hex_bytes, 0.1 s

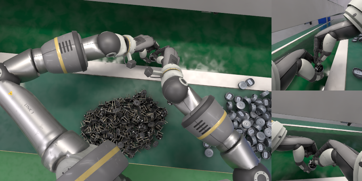R 71 871 263, -45 84 30, 49 -4 87, 0, tips 13 36 104, 15 44 106, 5 37 57, -8 35 51, -18 34 46. L 63 894 263, 36 88 -31, -71 5 -70, 14, tips 13 -21 105, 13 -58 105, 5 -38 53, -8 -36 47, -18 -35 43. Camera 946, 0 99 16, 100 0 0

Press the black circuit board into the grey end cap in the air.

7F97FE8088197FA80EFFF800800800800800800800800800800800800800800800800800800800800800FFF800800800800800800800800800800800800800800800
